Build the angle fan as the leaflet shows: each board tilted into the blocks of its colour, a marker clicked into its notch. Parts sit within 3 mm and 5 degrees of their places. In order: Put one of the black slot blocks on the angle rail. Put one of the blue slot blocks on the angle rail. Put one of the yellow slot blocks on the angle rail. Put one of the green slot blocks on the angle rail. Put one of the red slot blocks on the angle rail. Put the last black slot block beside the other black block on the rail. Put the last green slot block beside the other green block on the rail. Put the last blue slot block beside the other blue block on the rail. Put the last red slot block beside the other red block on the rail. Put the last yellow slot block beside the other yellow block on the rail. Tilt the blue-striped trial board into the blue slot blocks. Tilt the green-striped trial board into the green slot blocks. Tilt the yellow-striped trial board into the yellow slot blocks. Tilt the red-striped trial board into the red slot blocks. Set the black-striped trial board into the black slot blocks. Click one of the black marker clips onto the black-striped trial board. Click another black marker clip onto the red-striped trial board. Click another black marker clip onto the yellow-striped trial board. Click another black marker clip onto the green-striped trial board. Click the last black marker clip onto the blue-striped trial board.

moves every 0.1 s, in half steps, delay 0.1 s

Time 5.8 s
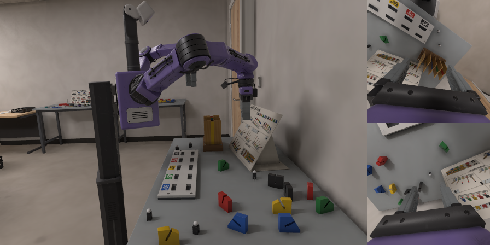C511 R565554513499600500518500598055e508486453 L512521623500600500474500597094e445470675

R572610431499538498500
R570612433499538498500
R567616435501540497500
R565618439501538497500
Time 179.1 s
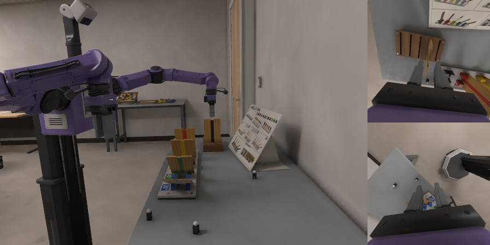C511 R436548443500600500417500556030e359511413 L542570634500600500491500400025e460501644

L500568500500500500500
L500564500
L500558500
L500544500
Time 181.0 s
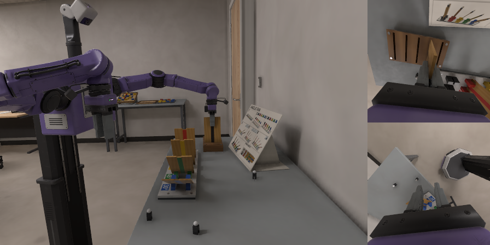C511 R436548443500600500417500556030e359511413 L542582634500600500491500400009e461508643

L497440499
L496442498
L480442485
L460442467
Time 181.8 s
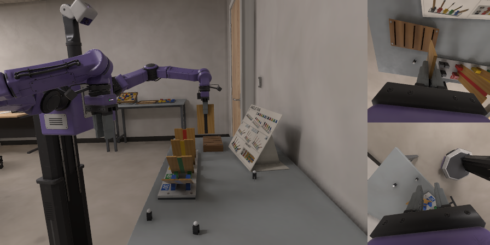C511 R436548443500600500417500556030e359511413 L529561624501600501491501400009e452497651

L377496402
L385516407
L406530423
L434538446
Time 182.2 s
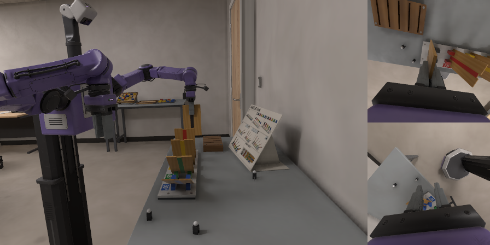C511 R436548443500600500417500556030e359511413 L508561607500600501491501400009e444497659

L462550470498500501500
L484558487
L496544498
L500522500
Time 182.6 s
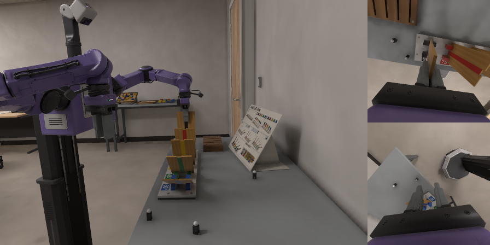C511 R436548443500600500417500556030e359511413 L502569601500600501491500400009e444499660

hold
hold
hold
L498506501
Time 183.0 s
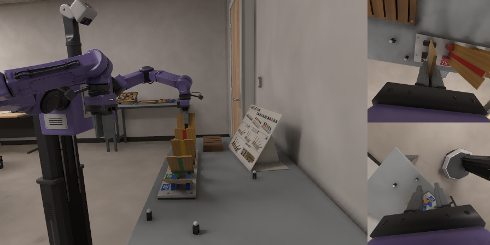C511 R436548443500600500417500556030e359511413 L502571601500600500491500400009e444500660

L498514501
L498520501498498501500
L498518501
L500516500
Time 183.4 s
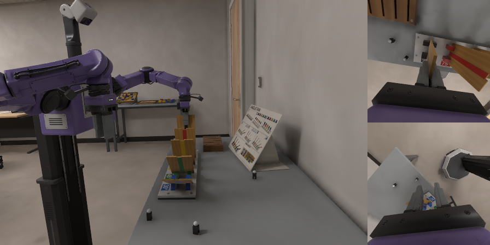C511 R436548443500600500417500556030e359511413 L502573601499600500492500400009e444501660

L500516500
L500518500
L500518500
hold
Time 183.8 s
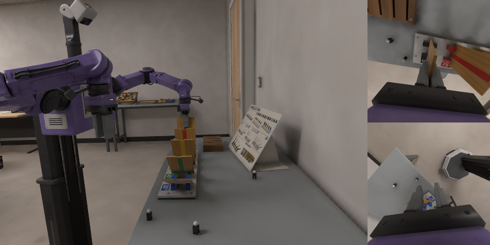C511 R436548443500600500417500556030e359511413 L502576601499600500492500400009e445502660

hold
hold
L500508500
L500518500
L500524500
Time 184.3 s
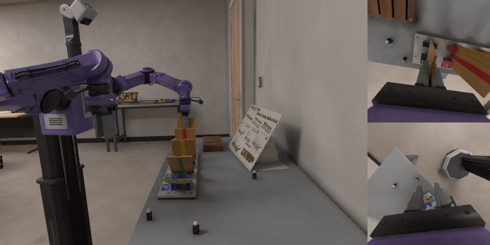C511 R436548443500600500417500556030e359511413 L502578601500600500492500400009e445502660

L500522500
L500514500
L500508500
hold
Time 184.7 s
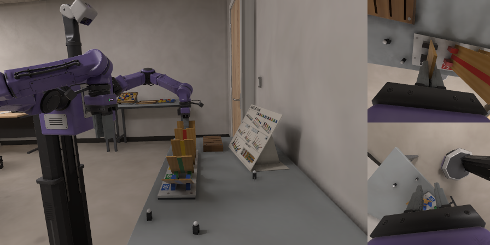C511 R436548443500600500417500556030e359511413 L502582601499600500492500400009e446503659

L500500500500500500521
hold
hold
hold
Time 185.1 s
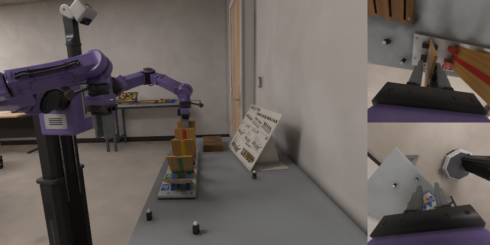C511 R436548443500600500417500556030e359511413 L502582601500600500492500400030e446503659

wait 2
L500492500
L500464500
L500432500
L500414500
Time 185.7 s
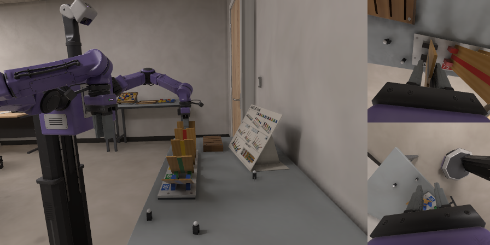C511 R436548443500600500417500556030e359511413 L502580601499600500492500400030e445502659

L499416506500502500508
L503428525502506499500
L506446552502512499510
L510478583501520502500
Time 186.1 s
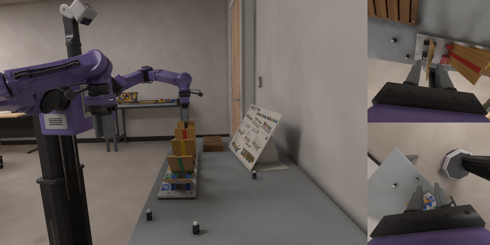C511 R436548443500600500417500556030e359511413 L502565603500600499490500400038e442499661

L512512606501528502500
L515552621501534502500
L517584624500540500500
L518610618502542499500
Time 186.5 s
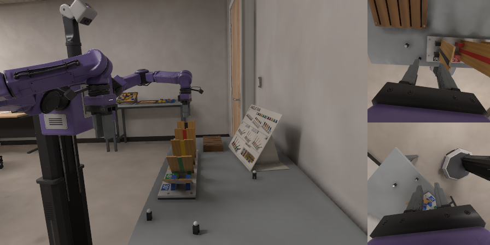C511 R436548443500600500417500556030e359511413 L504565619500600499476500403048e435505667

L516626608503542501500
L513636593503542501500
L510640578502538499500
L506628552502528499500
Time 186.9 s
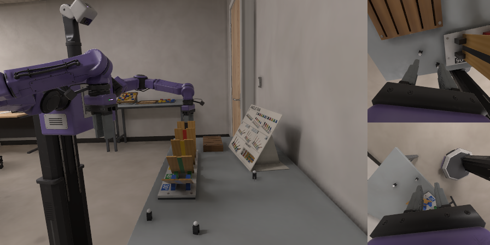C511 R436548443500600500417500556030e359511413 L507586639499600500452499412048e431512670

L503606529
L501566509
hold
hold
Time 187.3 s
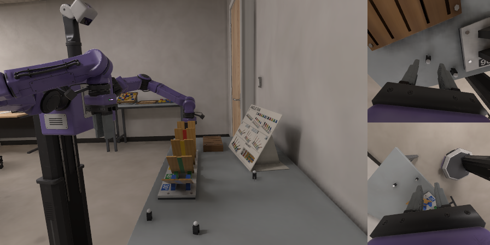C511 R436548443500600500417500556030e359511413 L508605645499600500441500419048e436512667

L498502501
hold
L501506502499500498490
L501524502499498498500
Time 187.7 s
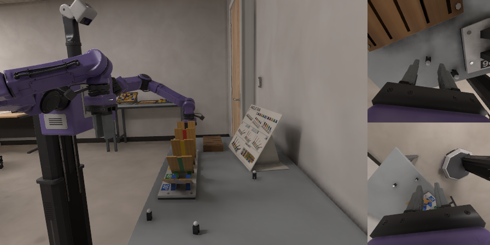C511 R436548443500600500417500556030e359511413 L508606645500600500441500419048e437512667

L499546503500496500500
L497558502500496500500
L498556501
L500542500
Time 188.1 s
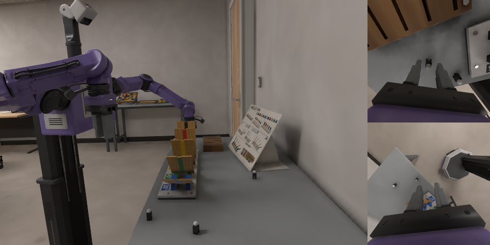C511 R436548443500600500417500556030e359511413 L507613646500600500443500418038e439513665

L500528500500500500486
hold
hold
hold
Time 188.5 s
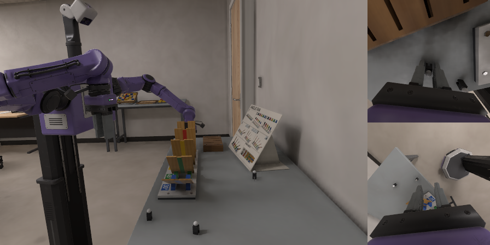C511 R436548443500600500417500556030e359511413 L507619646500600500443500418024e443514663

L500500500500500500476
hold
hold
hold
hold
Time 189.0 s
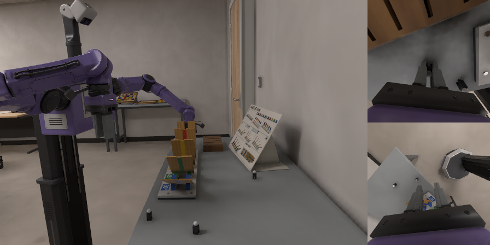C511 R436548443500600500417500556030e359511413 L507619646500600500443500418015e443514663

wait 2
L500498500
L500492500
L500470500
L499444498
L499422491500496500500
L495410482500490500500
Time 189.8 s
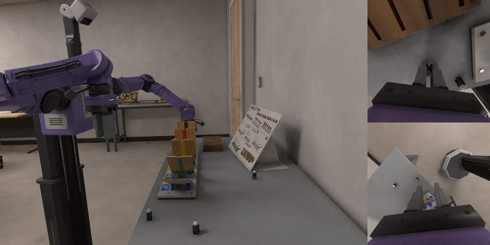C511 R436548443500600500417500556030e359511413 L508614646500600500443500418015e440513665

L495394465500482500500
L492380450500474500500
L492370435501468502500
L490372425501464502500
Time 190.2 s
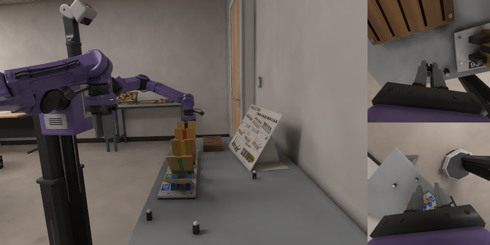C511 R436548443500600500417500556030e359511413 L507596641501600500451500413015e433513669

L487376414499464503500
L487384403499464503500e521462485
L486398391499464503500
L485416379501464502500
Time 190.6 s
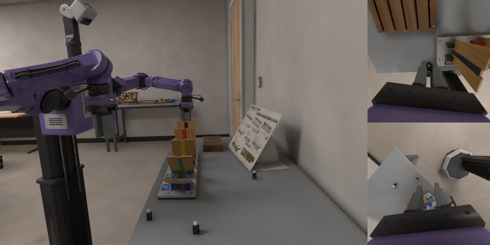C511 R436548443500600500417500556030e359511413 L505574626501600500471500404015e433509669

L486442384500472500500
L489464399498480501500
L491496431498488501500
L494518463
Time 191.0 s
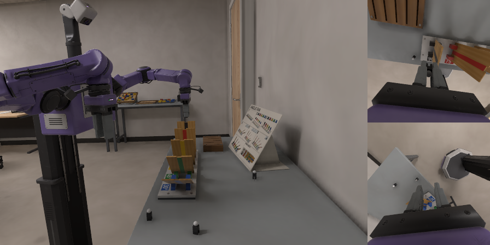C511 R436548443500600500417500556030e359511413 L503562606501600501489501401015e441499662

L498522487
hold
hold
L499500498
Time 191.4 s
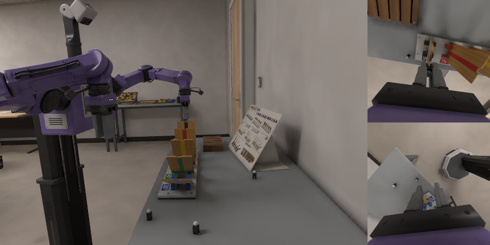C511 R436548443500600500417500556030e359511413 L502564602500600501491501400015e443498660

hold
L500502500
L500508500
L500516500
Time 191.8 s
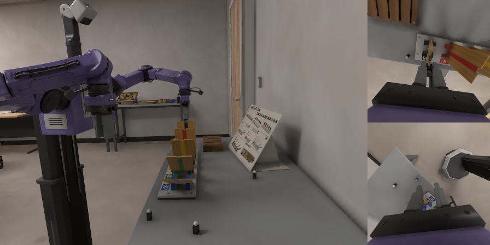C511 R436548443500600500417500556030e359511413 L502564601500600501491501400015e443498660

L499520498
L500518500
L500516500
L500516500
